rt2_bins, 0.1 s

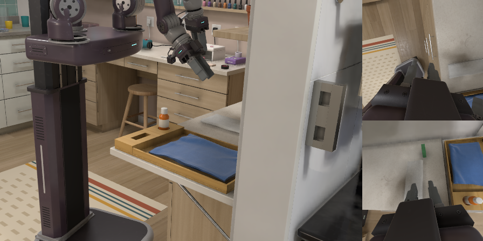R 464 9 1009, 71 -11 -70, -15 -99 0, 30. L 343 268 1056, 16 20 -97, 80 -61 0, 30. Base. Camera 915 -1285 1311, -36 87 -32, 92 39 4

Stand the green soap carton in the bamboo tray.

0 128 128 121 128 128 128 173 128 128 121 128 128 128 172 128 128 128
